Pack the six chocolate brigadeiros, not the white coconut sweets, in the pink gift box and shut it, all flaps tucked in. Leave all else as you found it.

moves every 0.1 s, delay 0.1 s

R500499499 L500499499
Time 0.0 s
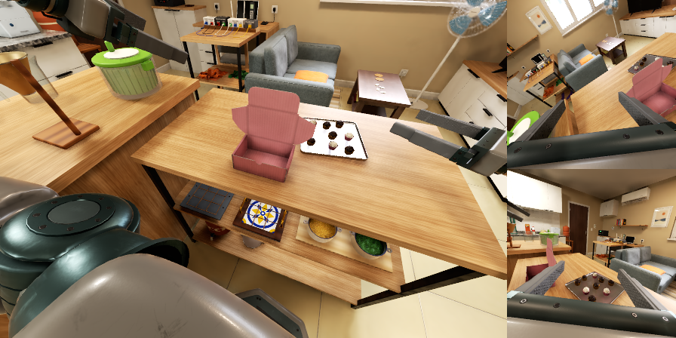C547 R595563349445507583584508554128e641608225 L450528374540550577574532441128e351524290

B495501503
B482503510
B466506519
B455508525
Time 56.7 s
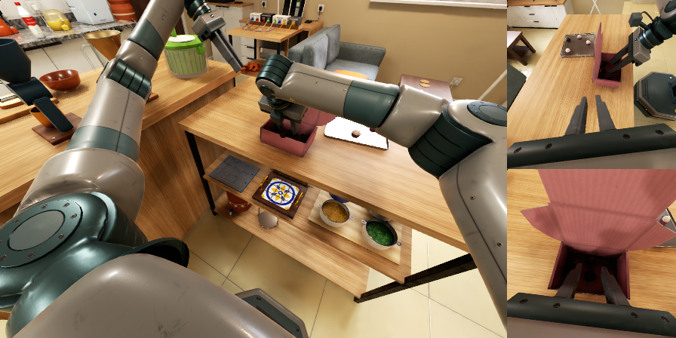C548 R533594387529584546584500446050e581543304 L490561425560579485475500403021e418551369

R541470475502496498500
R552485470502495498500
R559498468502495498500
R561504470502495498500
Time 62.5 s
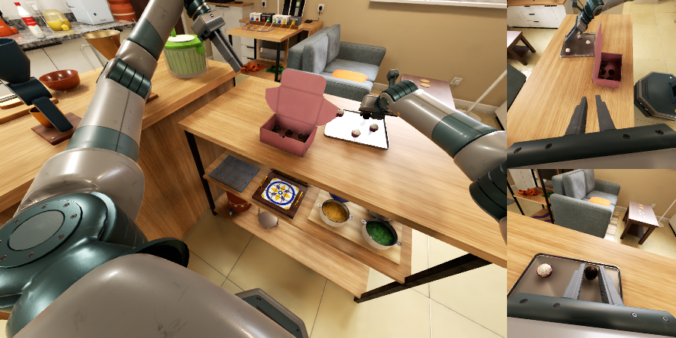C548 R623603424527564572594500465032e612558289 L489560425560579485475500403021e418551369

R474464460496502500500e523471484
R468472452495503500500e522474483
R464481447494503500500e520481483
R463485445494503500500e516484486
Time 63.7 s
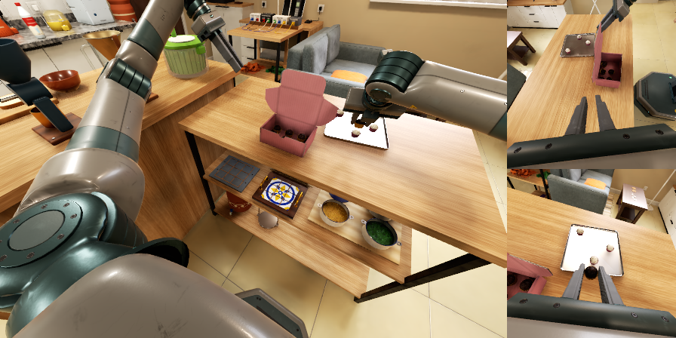C547 R585585377534575557589493456032e622539280 L489561425560579485475500403021e418551370

R439494482493504501500
R437495495494505501500
R437498509495505502500
R438501517496505502500
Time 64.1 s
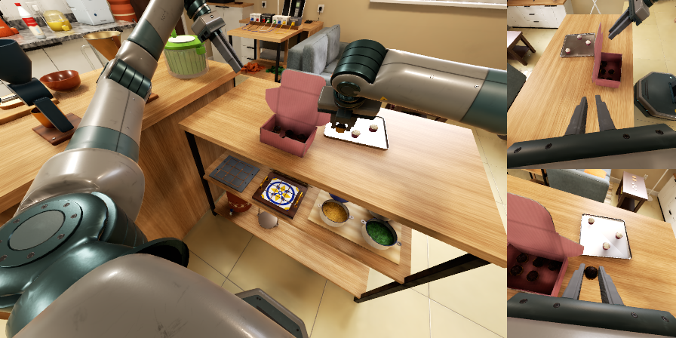C547 R564584372536580549587491452032e607535291 L490561426560579485475500403021e418551370

R443507522496504501500
R449511523497503501500
R460514519498502501500
R472512514499502501500
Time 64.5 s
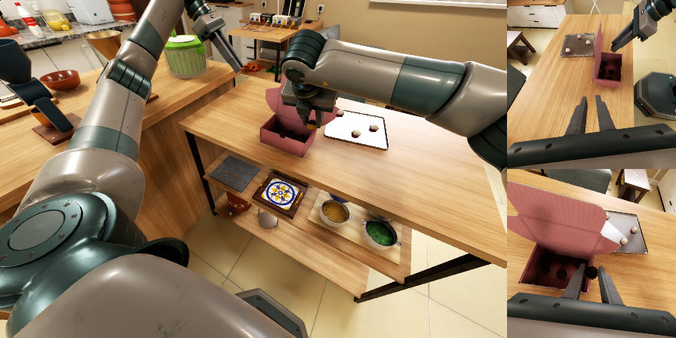C547 R545586379537583542584489448032e587537301 L490561425560579485475500403021e418551369

R485508507
hold
hold
R500499499
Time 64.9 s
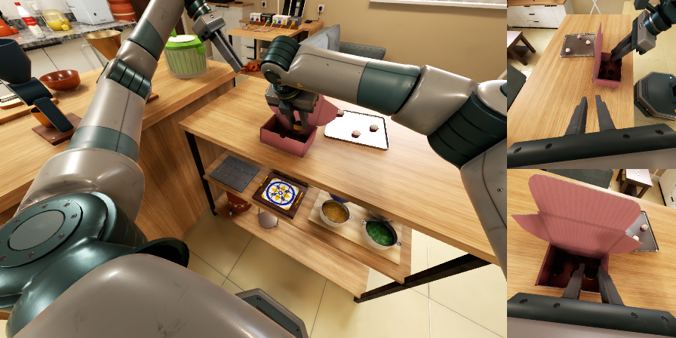C547 R539589382537583541584489446032e582538303 L490561425560579485475500403021e418551369

hold
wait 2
R502508498
R504519498
R506529497
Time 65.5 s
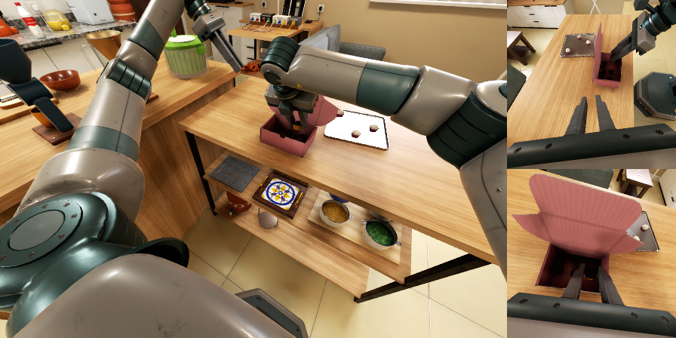C547 R540591382537583541584489447032e583540303 L490561425560579485475500403021e418551369

R506533497
R505533497
R504530497
R503525498
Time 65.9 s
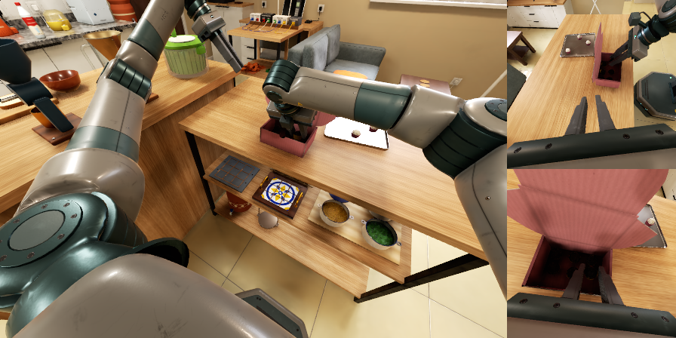C547 R542604382537583541584489446032e585546303 L490561425560579485475500403021e418551369

R502519498
R501511498
R500504498500501500510
R500502498500500501505
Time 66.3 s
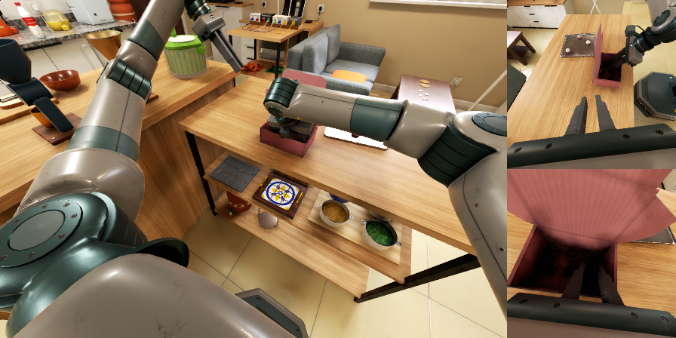C547 R542608382537583541584489446033e585549303 L490561425560579485475500403021e418551369

hold
hold
R500498499500500500500
hold
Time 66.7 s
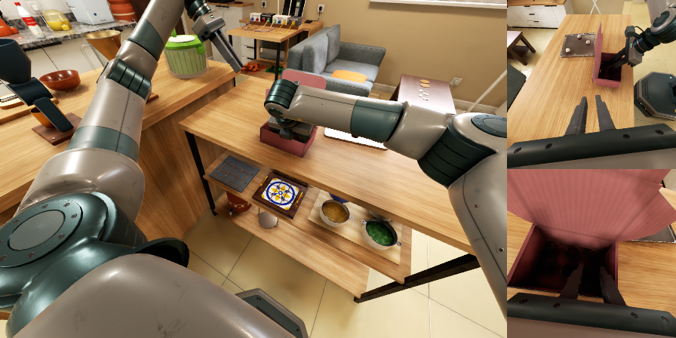C547 R542609382537583541584490446037e586550303 L490561425560579485475500403021e418551369

hold
hold
hold
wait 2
R500487498 L503499497501501502500
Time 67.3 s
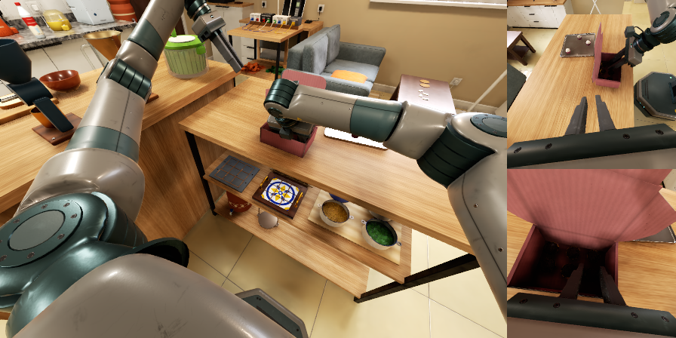C547 R542609382537583541584490446037e585549303 L490561425560579485475500403021e418551369

R499475499 L506499496501502503500
R496458500 L511498494502504505500e511489503
R493447502501499500483 L513498493502505507500e515485504
R496444500501495500500 L515498492502506508500e517482504
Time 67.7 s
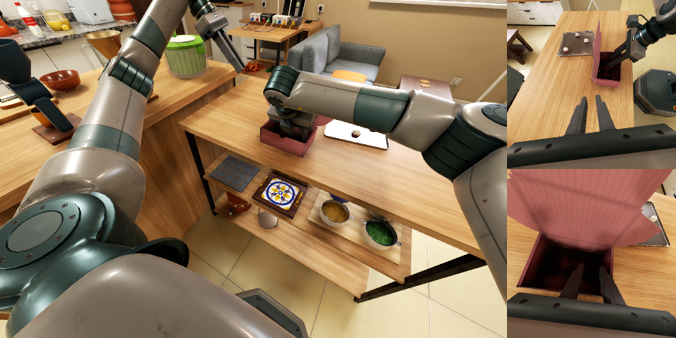C548 R541597382537583541584490447021e584543303 L492561424555582484472500404021e421548370

R502447498502489500500 L516498492503506509500e519483504
R510458496502484499500 L515498492503505508500e517484504
R513469495503480499500 L514498493503505507500e514485502
R514478495503478500500 L512499494502504506500e515487503
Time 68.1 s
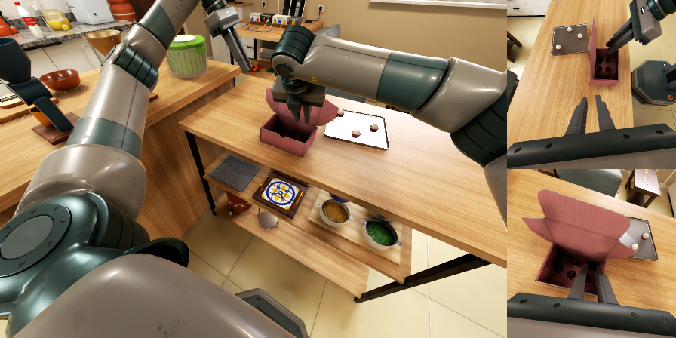C547 R543581382528582550593490464020e591534299 L498560422545588483465500406021e425542371

R514482495503478500500 L510499495502504506500e513488501
R514484494503478501500 L510499494502503505500e512489502
R514485494504478501500 L510498494502503505500e513489502
R515486494504478501500 L509498495502503505500e513491501
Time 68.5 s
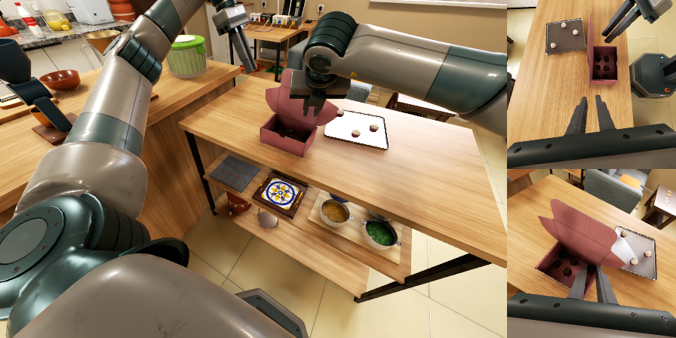C547 R547576380515580558599492486020e605534292 L501560421539590483461500408021e429538371

R515486495503478501500 L509498495502504505500e514490501
R515487495503478502500 L510498495503504505500e513489501
R514488496503478502500 L510498495503504505500e512489500
R515489496503478502500 L509499495503503505500e511489500
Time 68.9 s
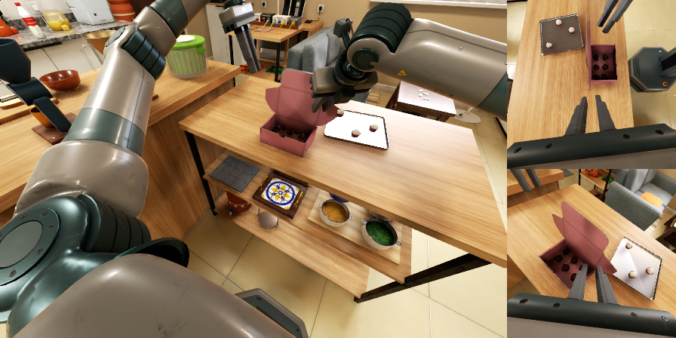C547 R552572379498578563599493512020e618536284 L504560420533593484457500410021e432534371

R515489497502478502500 L509499495502503504500e513490501
R515490498502478502500 L509499495502503504500
R516492498502478503500 L509499496502504504500
R516492499502478503500 L509499496503503505500
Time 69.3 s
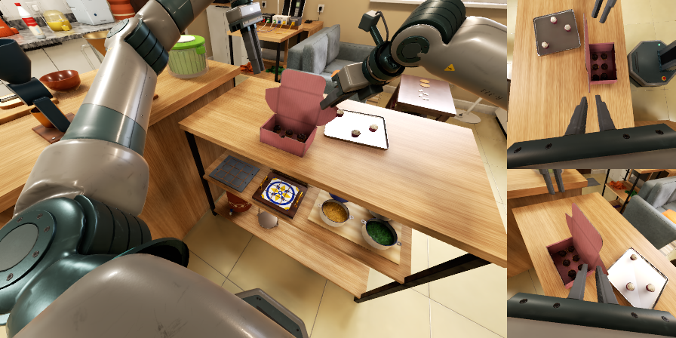C547 R558569379477576561591495540020e626540277 L507560418527595486453500412021e435531371

R517492500502478503500 L509500495503503505500e514491501
R516492500502477503500 L510500495503503505500e514490500
R516493501502478503500 L509501495502504504500e514490500
R515495501501478503500 L509501495502504504500
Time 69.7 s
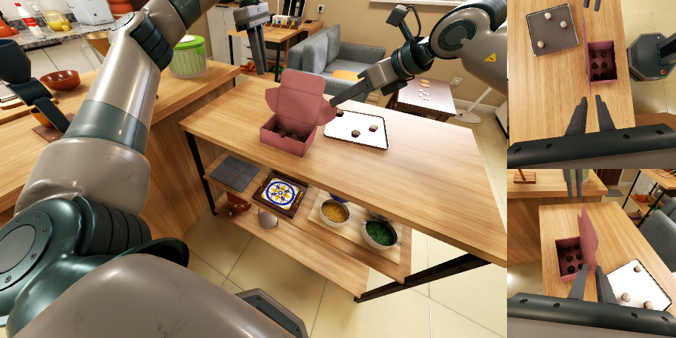C547 R563567379461574555580497560020e630546273 L510561417521597488450500413021e439528371

R514495502501478503500 L510503495502503504500
R512498503501478503500 L510506495503503504500
R509501504501480503500 L509509495503503504500
R503506506501484503500 L508514495
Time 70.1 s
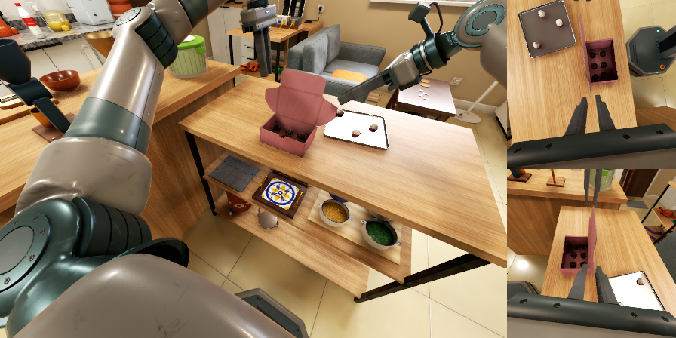C547 R567566381444572542560500580020e628550276 L514564416516598490446500416021e442527371

R497509506501489502500 L506515496
R495508504 L504512496
hold
hold
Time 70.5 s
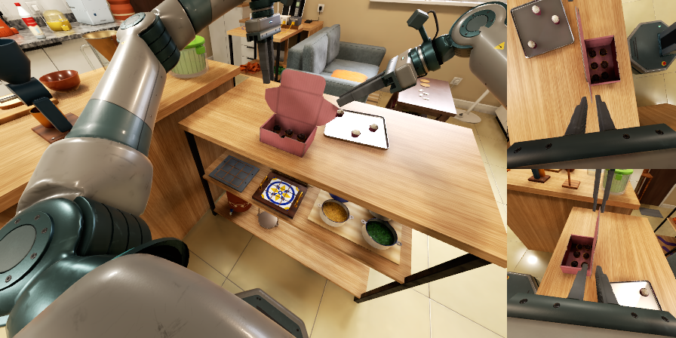C548 R566569382440571538554500584020e625552279 L515568415515598490446500416021e442530372

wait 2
L500499499
hold
R500500499 L500500499
R496504502500502500500 L501506499
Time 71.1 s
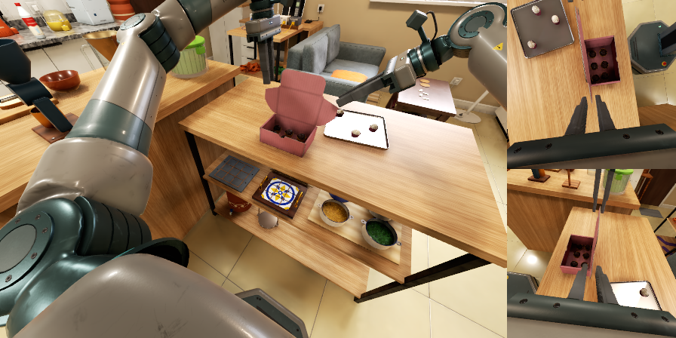C547 R566569382441571539554500584020e625552279 L515568415515598490446500416021e442530372

R492509506500504500500 L503514500
R488513508500504500500 L504521499
R486515509 L504523498
R487515508 L503521497
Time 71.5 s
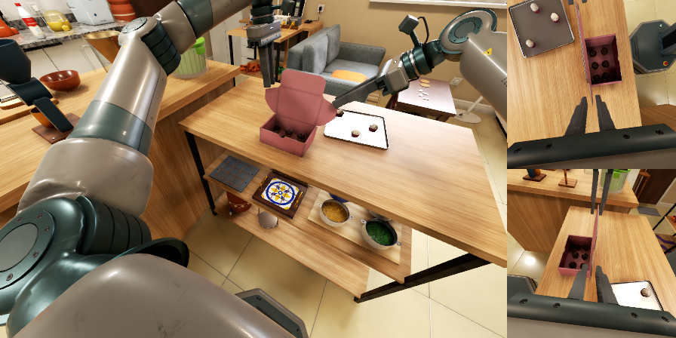C547 R563573385442571541557500582020e623554280 L516574416515598490446500416021e441533372

R489512506 L503517497
R493507503 L502511497
hold
hold
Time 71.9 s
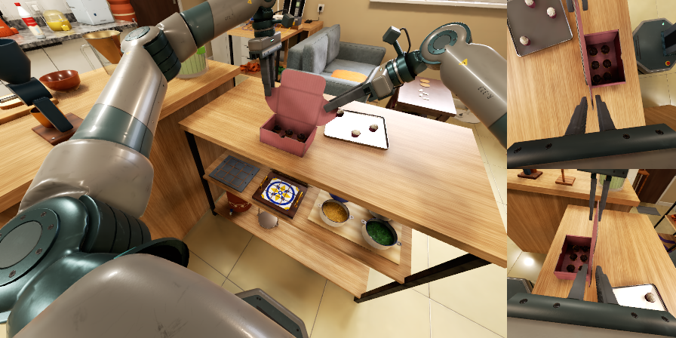C547 R560577387442571541557500582020e622556282 L517579415515598490446500416021e440535373

L500499498
R500499499500500500497 L500499498500500501497
hold
R500499499500500500497 L500499499500500500497
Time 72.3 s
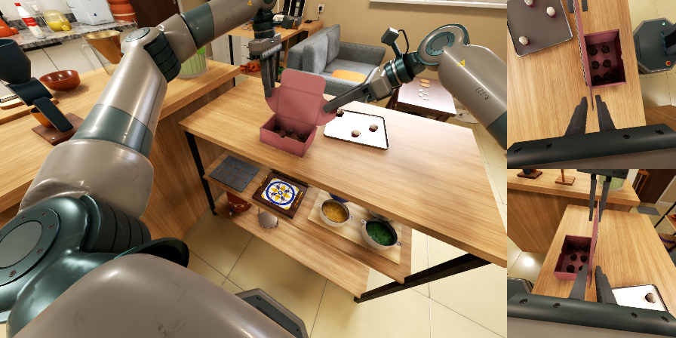C547 R560577388442571541557500582017e621556282 L517579415515598490446500416018e441535373

L500498499
R500499498500500500497 L500498499501500500497
hold
R500499498500500500497 L501499498500500500497
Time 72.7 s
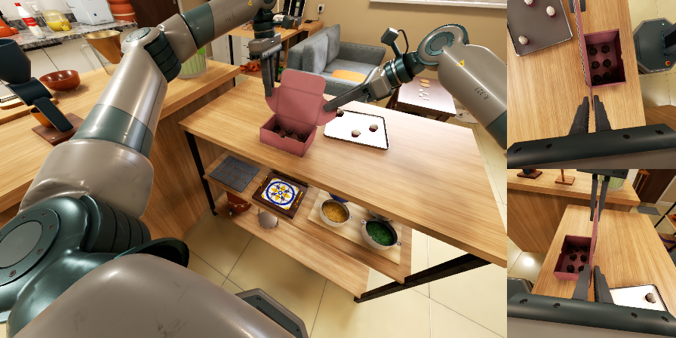C547 R560577387442571541557500582011e621556282 L517579415515598491446500416012e440535373

L501499498500500500500
R500499498500500500497 L500499498500500500497
hold
hold
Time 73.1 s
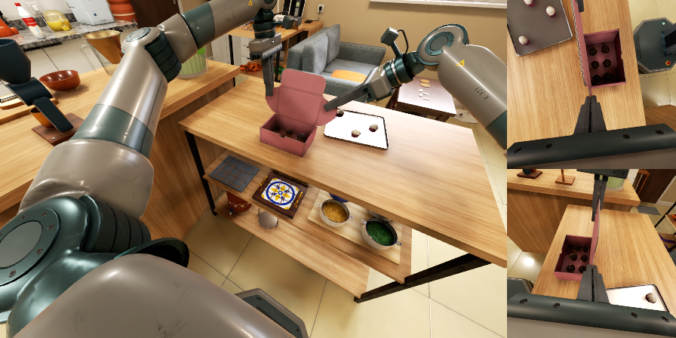C547 R560577387442571541557500582001e621556282 L517579415515598490446500416002e440536373

hold
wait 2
R500499498501504500500 L500498498500496500500
R500499498500509500500 L499498496500491500500
R499499497500515500500 L498498494500485500500
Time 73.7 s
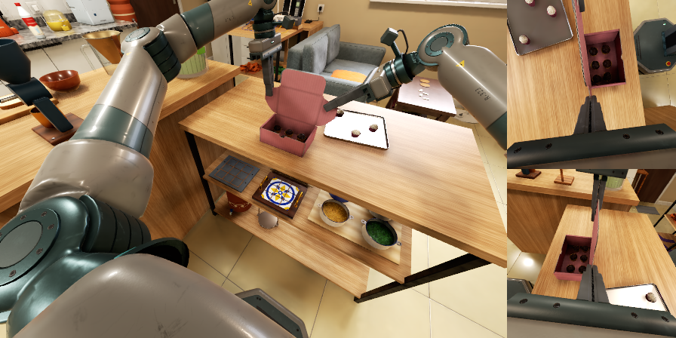C547 R560577387444571543561500579001e623556281 L517579415515598491450500414002e440536373

R499499496500519500500 L498499493500481500500
R498499496500522500500 L498499493500478500500
R498499496500523500500 L498499492500477500500
R497499497500523500500 L498498492500476500500e490497498
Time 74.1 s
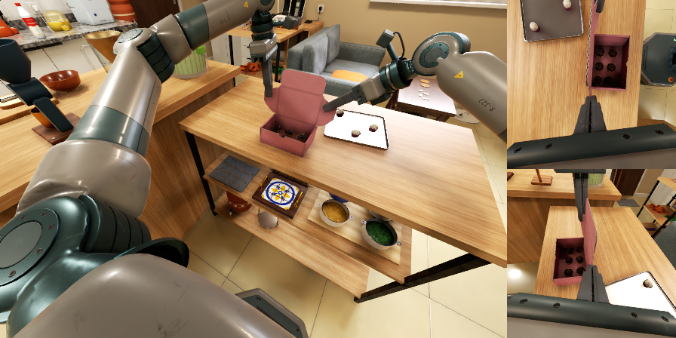C547 R559577387456571556578500562001e627554277 L516579413517598495472500404002e435536372

R497499497500523500500 L499499492500476500500
R497499497500523500500 L499498492500476500500
R497499497500523500500 L500499491500476500500
R497499497500523500500 L500499491500476500500
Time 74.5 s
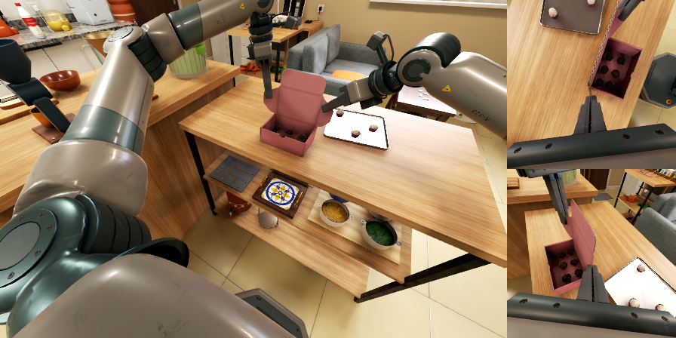C547 R558577386473570566592500539001e627550277 L515579411518598500500500400002e431535371

R496499497499523500500 L501499492500476501500
R496499498499523500500e485488513 L501498492500477501500
R497499498500523500500e482488515 L502498492500477500500
R497499498500522500500 L503499492500477500500
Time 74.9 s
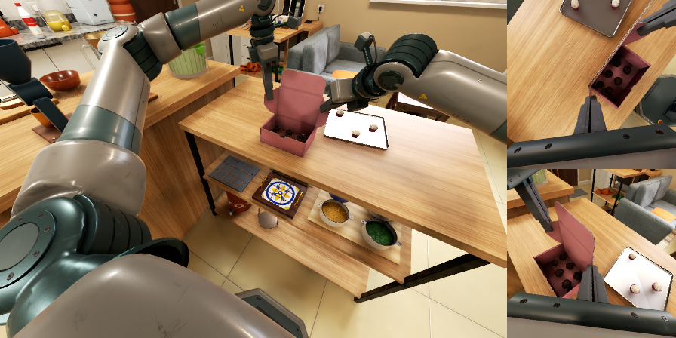C547 R557577386494570571600500508001e623545281 L516579408517598506531500405002e429534371

R497499499500523500500 L503499492500476500500
R497499499500523500500 L504499492499476500500
R496499499500523500500 L504499493499476500500
R496499499500523500500 L504499493500477500500e505494500
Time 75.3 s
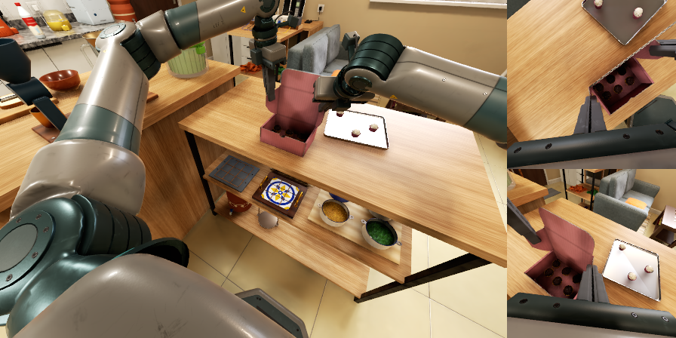C547 R556577386512570570599500484001e615542287 L517579406515598510554500416002e429533371

R496499499500522500500 L505499493500477500500
R497499500500522500500 L505499493500477500500
R497499500500522500500 L506499493500476500500
R497499500500522501500 L506499494500477500500
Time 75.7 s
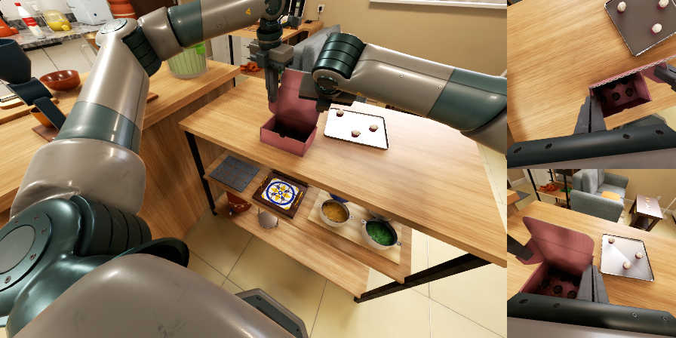C547 R555577386530570564591500458001e603539294 L518579404511598514576500435002e431531371

R496499499500521500500 L505499494500479500500
R495501496502516500500 L502501493502484498500
R494502492505510499500 L499503490505490496500
R492505489507504498500e496502502 L496506488507495494500
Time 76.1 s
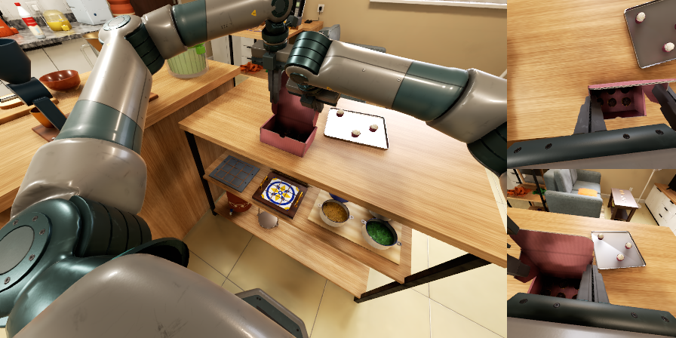C547 R553577385544568558580501440001e594539298 L519579402510598518588500452002e432530370

R491507487507501497500e499497500 L494509487509498493500
R491509486507499497500e499491499 L494511487509500492500
R491511486507499497500e499486498 L493513488509501493500
R492513487506498498500e498486498 L494515488509501493500
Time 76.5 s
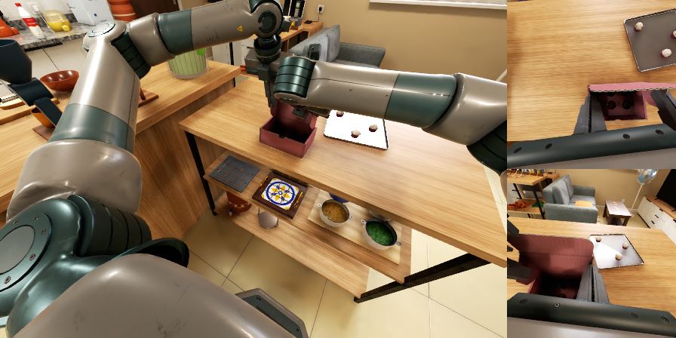C547 R551579382548559565579503439002e594536299 L517582399519593530588497454002e422534369

R492515488506498497500e496492500 L494516489509502494500
R493516488505497497500e497499501 L494517490509503495500
R494516490504496496500e499498500 L495517492508504496500
R495516491503495497500e497495500 L495516494508504497500
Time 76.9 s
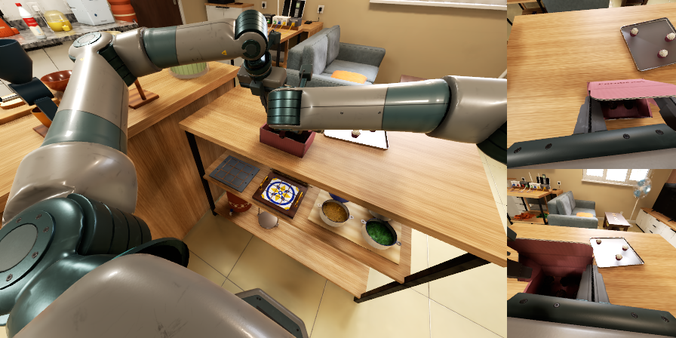C547 R549582378550549571581504441002e592533299 L516586397527587541587497451002e414538367

R497515493501495497500e498492499 L496515495507504498500
R498511495
R499508497498498500500
L500504498499501501500
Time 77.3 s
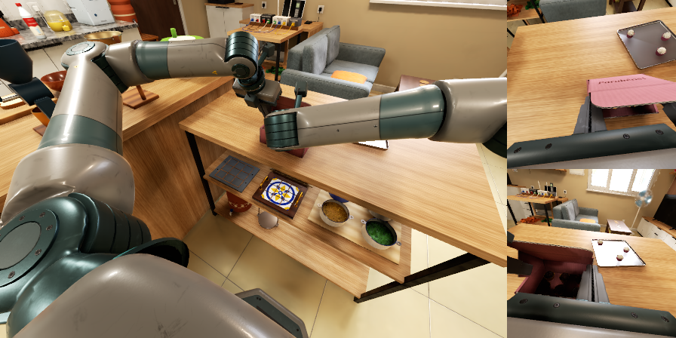C547 R548585377549545575583502444001e591530299 L515589396531583547585498448002e410541366

hold
hold
hold
L500502499499501501512
hold
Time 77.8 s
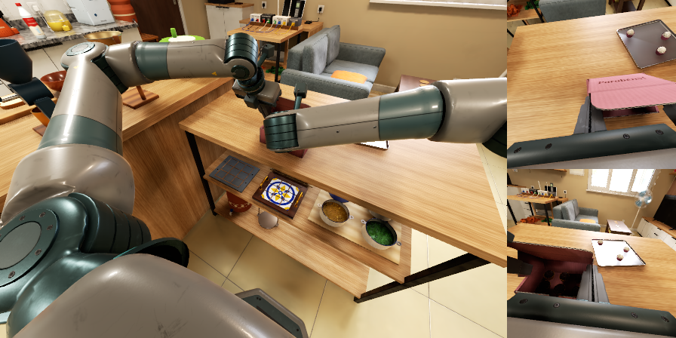C547 R548585376549545575583502444001e591530299 L515590395531583546585498448002e410541366

hold
hold
L499495497
L496489492
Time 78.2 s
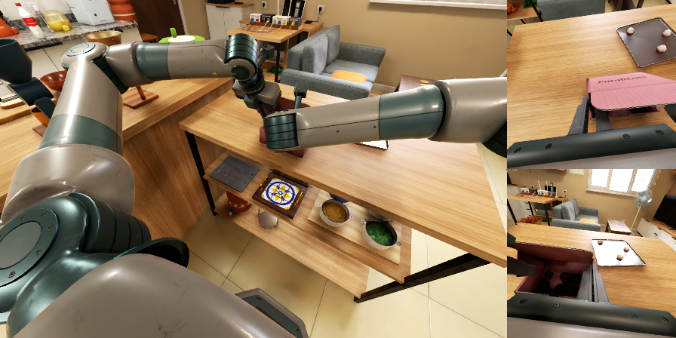C547 R548585376549545575583502444001e591530299 L514590395530584546585498447014e410541366

L493482488
L491477485
L492477485
L493479486
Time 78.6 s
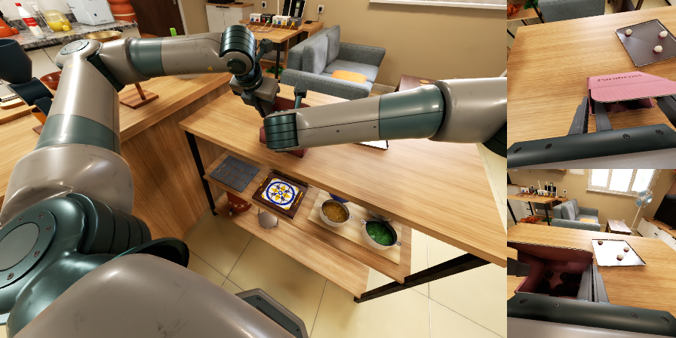C547 R548585376549545575583502444001e591530299 L512584392530584546585498447014e407538365

L489485493
L481491502e484499491
L472496512500500500540e474503486
L463498519500500500540
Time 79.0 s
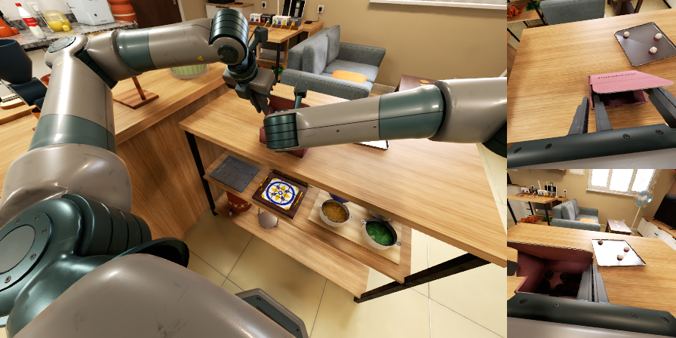C547 R548585376549545575583502444001e591530299 L507580390530584546585498447015e402538362

L464497525500502498540
L472495531499507495536
L488494532498511491500
L504492528497515487500
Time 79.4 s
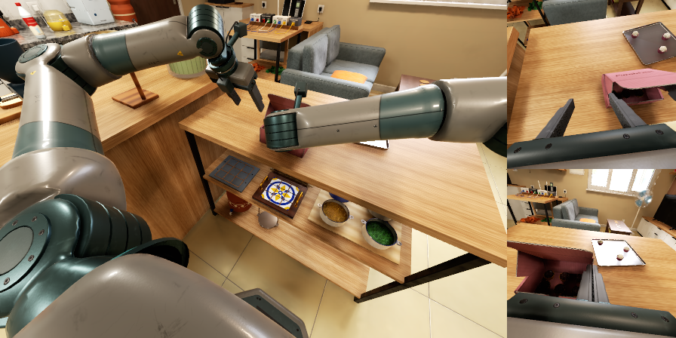C547 R548585376549545575583502444001e591530299 L496579399535583543582494443090e390542355

L516491523496516486500
L523490518495517486500
L527491514493517487500
L528492511491517487500
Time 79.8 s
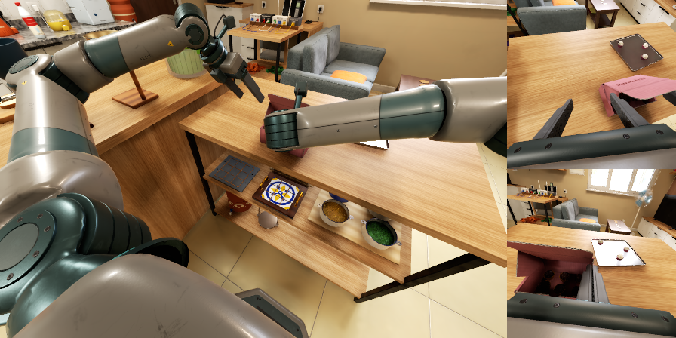C547 R548585376549545575583502444001e591530299 L503576408557578527566477428090e390544355

L528494508490517488500
L528494504489517490500e524503516
L528497500488517491500e530502519
L529498497488517493500
